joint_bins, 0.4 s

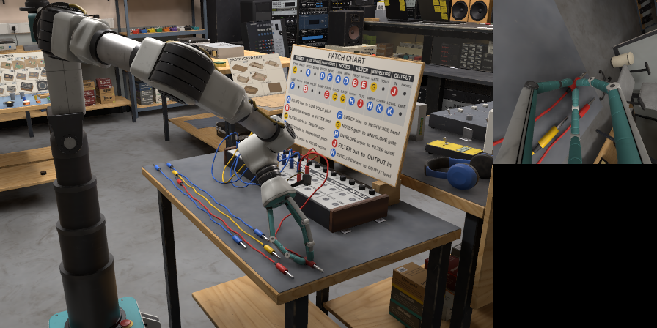R joints 76 64 -111 93 -140 79 7, 474 -568 17, 14 -67 -73, -77 -54 34, 10, tips 0 -12 199, 8 4 199, -11 8 199. Torso joints 453. Base. Camera -19 -1447 607, 34 88 -34, 93 -37 -2

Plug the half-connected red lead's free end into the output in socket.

143 141 136 148 141 143 119 0 128 128 128 132 131 130 126 128 129 128 128 128 128
